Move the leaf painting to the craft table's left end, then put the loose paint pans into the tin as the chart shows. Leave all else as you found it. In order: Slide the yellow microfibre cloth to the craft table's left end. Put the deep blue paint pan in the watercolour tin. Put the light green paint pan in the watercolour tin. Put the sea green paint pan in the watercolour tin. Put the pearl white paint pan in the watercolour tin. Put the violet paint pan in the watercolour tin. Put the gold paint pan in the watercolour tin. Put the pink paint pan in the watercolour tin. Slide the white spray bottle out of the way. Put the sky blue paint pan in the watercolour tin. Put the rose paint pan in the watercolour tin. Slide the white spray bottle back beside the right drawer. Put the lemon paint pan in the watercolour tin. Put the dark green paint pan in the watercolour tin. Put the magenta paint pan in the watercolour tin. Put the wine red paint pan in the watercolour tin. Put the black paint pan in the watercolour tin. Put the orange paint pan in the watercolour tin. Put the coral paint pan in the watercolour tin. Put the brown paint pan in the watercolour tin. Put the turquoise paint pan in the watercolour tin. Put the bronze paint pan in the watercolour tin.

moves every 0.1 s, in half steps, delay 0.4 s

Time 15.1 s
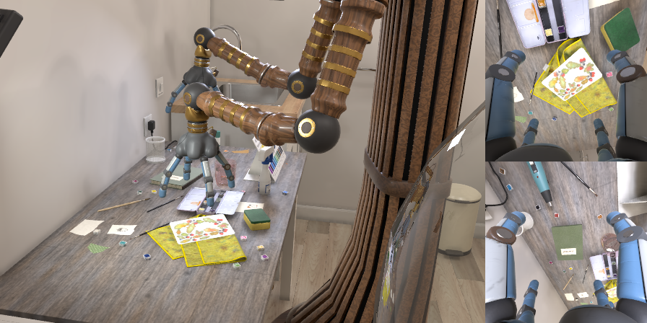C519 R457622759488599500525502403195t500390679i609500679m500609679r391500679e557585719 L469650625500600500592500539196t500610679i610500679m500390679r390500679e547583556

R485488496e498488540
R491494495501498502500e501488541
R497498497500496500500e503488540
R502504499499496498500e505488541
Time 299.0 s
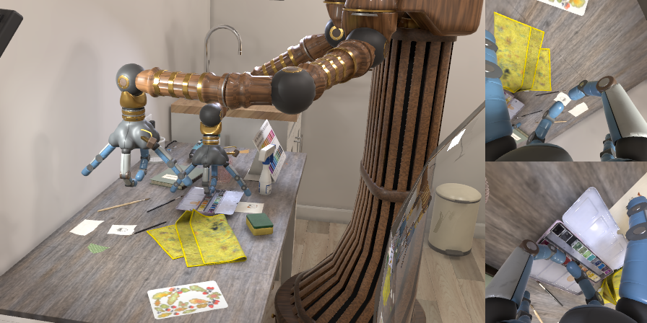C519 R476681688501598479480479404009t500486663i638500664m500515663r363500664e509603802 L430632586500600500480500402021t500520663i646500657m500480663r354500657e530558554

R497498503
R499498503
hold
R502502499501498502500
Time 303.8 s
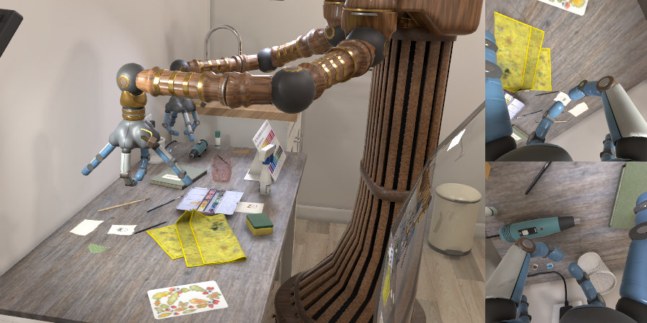C519 R438660805502600496407500464020t500480663i646500658m500520663r354500658e533583849 L431632586500600500480500402021t500520663i646500657m500480663r354500657e531558554

R487552542
R495534519
hold
hold
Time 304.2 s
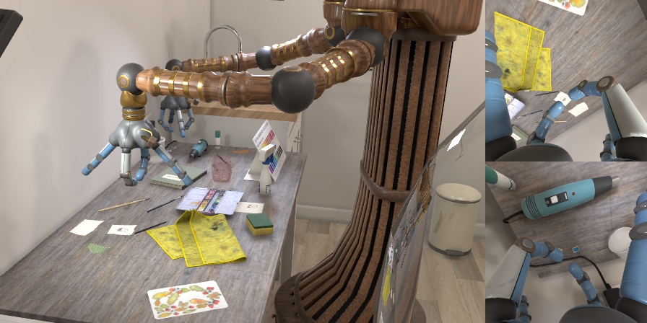C519 R431663828502600495404501471020t500480663i646500658m500520663r354500658e532582848 L431632586500600500480500402021t500520663i646500657m500480663r354500657e531558554

hold
hold
hold
hold
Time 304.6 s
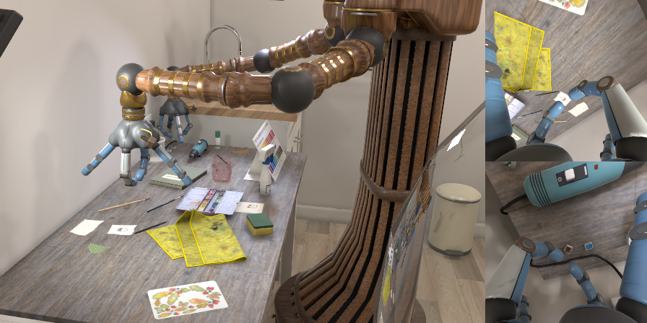C519 R428672837501600496404500471020t500480663i646500658m500520663r354500658e530584846 L430632587500600500480500402021t500520663i646500657m500480663r354500657e531558554

hold
hold
R501498497
hold
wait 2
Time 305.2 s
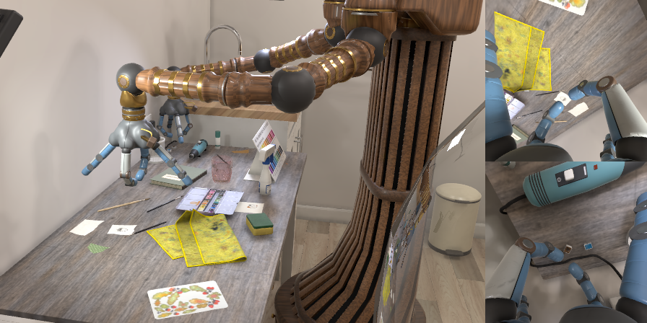C519 R428672836501600497404500470020t500480663i646500658m500520663r354500658e531584846 L431632586500600500480500402021t500520663i646500657m500480663r354500657e531558554

R499516498
R497534497500502500500
R497542497
R496540500
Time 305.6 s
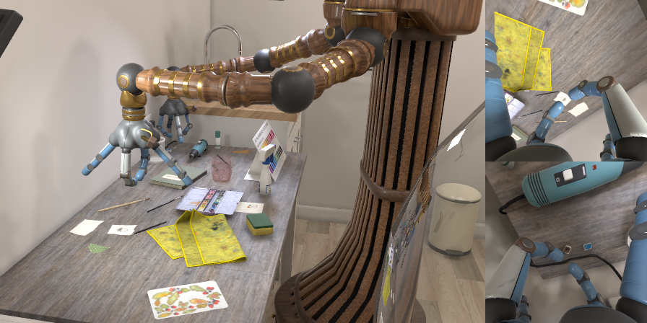C519 R428672836501600497404500470020t500480663i646500658m500520663r354500658e530584846 L431632586500600500480500402021t500520663i646500657m500480663r354500657e531558554

R499534498
R502522499501502502500e488504488
R503510501
hold
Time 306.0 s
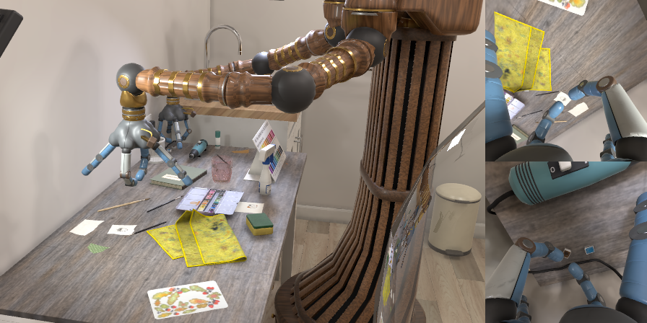C519 R426680836501600496404500471020t500480663i646500658m500520663r354500658e529587843 L430632586500600500480500402021t500520663i646500657m500480663r354500657e531558554

hold
hold
Rt500505500m500495500
hold
